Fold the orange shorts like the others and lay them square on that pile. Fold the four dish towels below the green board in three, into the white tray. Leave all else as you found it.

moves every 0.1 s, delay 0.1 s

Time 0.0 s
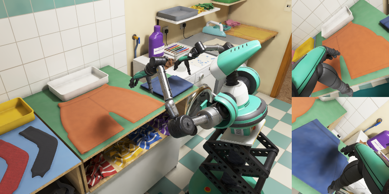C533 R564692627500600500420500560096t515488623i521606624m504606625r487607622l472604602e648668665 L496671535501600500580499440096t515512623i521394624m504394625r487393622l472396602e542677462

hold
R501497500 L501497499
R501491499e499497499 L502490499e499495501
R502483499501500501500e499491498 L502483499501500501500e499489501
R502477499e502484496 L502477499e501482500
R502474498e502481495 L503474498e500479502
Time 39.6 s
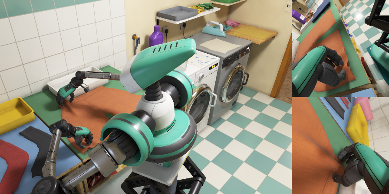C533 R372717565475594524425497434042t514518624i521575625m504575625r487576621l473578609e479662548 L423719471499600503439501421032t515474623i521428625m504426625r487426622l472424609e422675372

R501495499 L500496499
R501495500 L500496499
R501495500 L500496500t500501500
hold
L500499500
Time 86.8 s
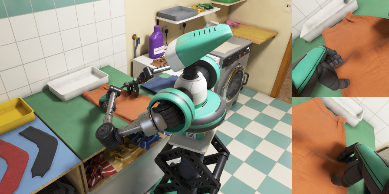C533 R477721596491599492425498566048t515511625i521571626m504577625r487569621l472571609e580668616 L443722558507599510572502431048t515489625i521428626m504424626r488426622l472429609e460683451

Rt500506500i500494500m500495500r500496500l500495500 Li500506500m500506500r500505500l500505500
Rt500507500i500493500m500495500r500496500l500495500 Lt499493500i500506500m500506500r500505500l500506500
R500503501t500507500i500493500m500495500r500496500l500495500 Li500506500m500506500r500505500l500506500
Rt500508499i500492499m500495500r500496500l500495500 Lt499493500i500507500m500506500r500506500l500506500
Rt500508499i500492499m500495500r500496500l500495500 Lt500492500i500507500m500506500r500506500l500506500
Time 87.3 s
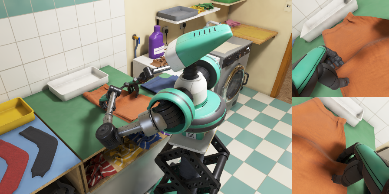C533 R477721595491599492425498566035t515516625i521563626m504571625r487563621l472563609e580668617 L443722558507599510572502431036t515484625i521436626m504431626r488433622l472437610e460683451

Rt500508499i500493499m500495500r500496500l500495500 Lt500492500i500507500m500506500r500506500l500506500
Ri500494500m500496500r500496500l500495500 Lt500492499i500508499m500506499r500506500l500506500
Rt500506500i500494499m500496500r500496500l500495500 Lt500491499i500508499m500506499r500506500l500506500
Rt499506500i500494499m500496500r500495500l501494500 Lt499491499i500508499m500506499r500506499l500506500
Rt499506500i500493499m500496500r500495500l501494500 Li500507499r500506499l501505500
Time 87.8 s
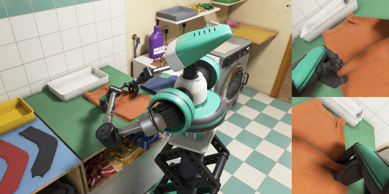C533 R477721596491599492425498566020t516523624i521554626m504563625r487556621l472554609e580668617 L443722559506599510572502431019t516476625i521446626m504440625r488442622l472447610e460683451

Rt499507500m500496501r500495500l501495500 Lt499496500i500507498m500505500r500506499
Rt499508500i500494499m500496501r500495500 Lt499498500m500505500r500505500
Rt500504499m500496500r500495500 Lm500505500r500505500
Rm500494500r501495500l500499500 Lm500506500r500505500
Lm500506499r500506500
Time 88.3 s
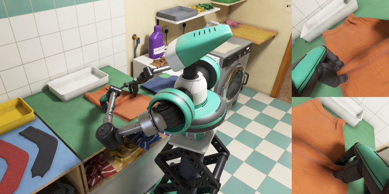C533 R477721596491599492425498566013t515525625i522549625m504558626r487549622l473549609e580668617 L443722559506599510572503431014t516477625i521451625m504444626r488449622l473451610e459683452

Rm500495500 L500503499m500506499
Rm500494499 Lt500484497i500504499m500503498
Rt500513498i499494498m500497499 Lt502467489i499513494m500507496
Rt502530491i498485493m500493496 Lt505453479i497522489m500511494
Rt505544480i496477488m500489494 Lt505453476i495525487m501512494
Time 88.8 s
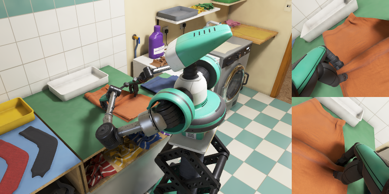C533 R477721596491599492425498566009t515527624i521548625m504554626r488547622l473549609e580668617 L443722558506599510572502431006t516471624i525451625m504449624r487452623l473451610e459683451

Rt506546476i497474485m501488493 Li492523488
Rm501489494 Lt505455476i495526486m501512494
Rt506544476m501489494 Lt505454475i496526485
Rm499488494 Lm498512494
Rt506544476
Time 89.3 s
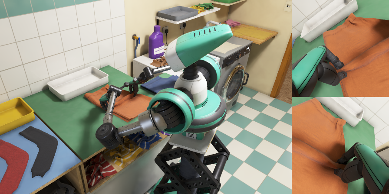C533 R477721595491599492425498566003t515532624i521549625m504552624r488548622l473549609e580668616 L444721559506599510572503431003t516468624i521450626m503450625r487452623l473451610e459683451

Lm502513494
Rt506545476m504488494 Lt506454475
hold
L499503499
Lm502513493
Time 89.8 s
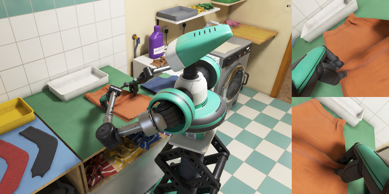C533 R477721595491599492425498566003t515532624i521550625m505552625r488548622l473549609e580668617 L444721558506599510572503430003t516467624i521449626m503450625r487451623l473451610e459682451

L499504500
hold
hold
R500497501 L499498500
R500491501 L498492500
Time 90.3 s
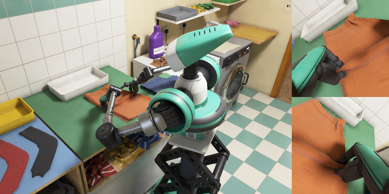C533 R477720595491599492425498566003t515533624i521550626m506552625r488548622l473549609e580668617 L444721558506599510572502431003t516467624i521449626m504450626r487451623l473451610e459682451

R499485501501500501500 L498485500500500500500
R500480501501501501500 L499479500
R501477500 L500476500501500501500
R500477500 L500476500
R500477500501500501500 L499478500
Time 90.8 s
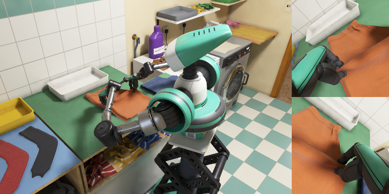C533 R477710596490599493426497567003t515533624i521550626m506552625r488548622l473549609e580665617 L443710559506599511572503431002t516467624i521449626m504450626r487451623l473451610e458679452

R500477500 L499478500
R500478500500501500500 L499477500500501500500
R500478501500501500500 L499477500500501501500
R501480500 L499479500
R501482500501501501500 L500482500e496490502
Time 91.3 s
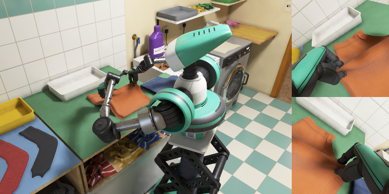C533 R477698596489599494426496567003t516533624i521551626m506552625r488548622l473549609e579662618 L442698559505599511571504430002t516466624i521449626m504450626r487451623l473451610e456675454

R500485500 L499485500m501514492
R500489500 L499489499500500500500
R500493501 L500494499
hold
R501500500 L500499500
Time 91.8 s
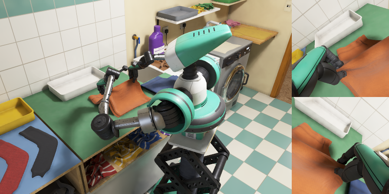C533 R477693596488599495427495568003t516533624i521551626m506552625r488548622l473549609e579661618 L442694559505599511571504430002t516466624i521449626m504450626r487451623l473451610e455672455

hold
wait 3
R500491500e500494501 L500491499501500501500
R500482499501500502500 L500482499502500502500
R500475499502500503500 L500475500503500502500
R500471499503500503500m499486493 L500472500503500503500
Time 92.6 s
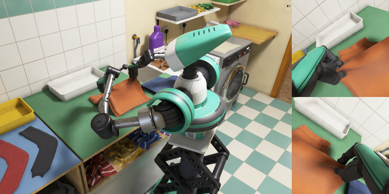C533 R477689596486599496427493568003t516533624i521551626m506552625r488548622l473549609e578659618 L442689559503599513571507430002t516466624i521449626m504450626r487451623l473451610e455670455

R499468500503500503500 L500468501503500503500
R498469501503500503500 L499468502503500503500
R498470502503500503500i496472485m497487493 L498469502503500504500
R499470502503500504500 L498470502504500504500
R497470502504499505500 L497470503504500504500
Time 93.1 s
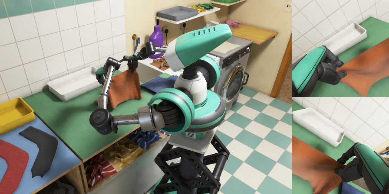C533 R476672597481598502428485567002t516533624i522550626m509552625r488548622l473549609e576656619 L441672560497598520571516431002t516466624i521449626m504450626r487451623l473451610e453664457

R495470504505499505500 L495470505504500505500
R494471507505500505500 L493470507505500505500e498486504
R492471508504500505500e494491500 L492472508505500505500
R492473508504500505500e495490500 L492474507505500505500
R492477508504500504500 L492476507505500504500
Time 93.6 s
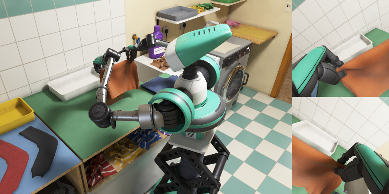C533 R472656601472595510429473565002t516533624i522550626m509552625r488548622l473549609e572651619 L437656564488595528568528433002t516466624i521449626m504450626r487451623l473451610e453657460

R493482507504500503500 L494482506503500503500
R495486506503500503500 L495486505502500503500
R498492503 L497492503
Rm496486493
hold
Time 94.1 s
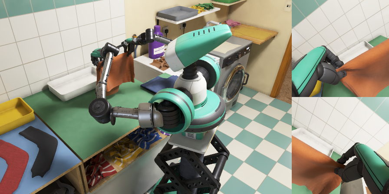C533 R469649604467593514431466564002t516533624i522550626m509552626r488548622l473549609e570650619 L434649567484593532567534434002t516466624i521449626m504450626r487451623l473451610e453655462

hold
hold
R498499500 L499499499 B499500499
R496499500 L497499499501499500500 B498501497
R494499499500499500500 L495499498 B496502495
